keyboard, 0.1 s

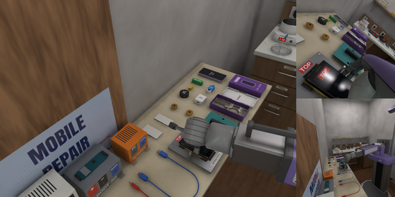R 165 678 524, -2 100 5, 63 -3 78, 50, tips 15 13 122, 24 77 123, 6 78 123, -8 29 64, -17 31 57. Base. Camera 1618, -3 65 76, 100 5 0

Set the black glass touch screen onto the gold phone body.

> f2 x15
